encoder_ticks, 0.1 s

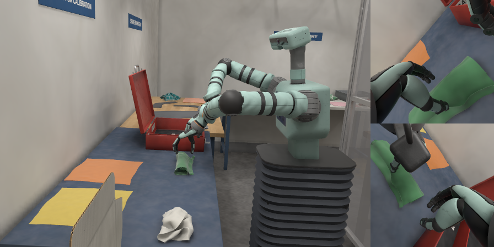R joints 111 48 -107 113 -134 60 -108, 486 -56 99, -8 -2 -100, 96 27 -8, 24, tips 13 21 104, 18 58 105, 3 58 105. L joints 93 45 -92 106 74 -84 122, 526 76 63, 0 0 -100, -100 -7 0, 54, tips 13 -7 105, 18 -73 106, 3 -74 105. Torso joints 251. Base. Camera 457 1514 528, 5 -97 -23, -100 -6 4
3314,2598,825,3339,525,2727,814,24,13,21,104,18,58,105,3,58,105,3106,2562,998,3258,2889,1091,3431,54,13,-7,105,18,-73,106,3,-74,105,251,0,0,2048

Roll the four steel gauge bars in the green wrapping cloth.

3315,2597,825,3339,525,2728,815,24,13,21,104,18,57,105,4,57,105,3089,2533,994,3233,2866,1096,3440,49,13,-12,105,18,-69,106,3,-71,105,251,0,0,2048
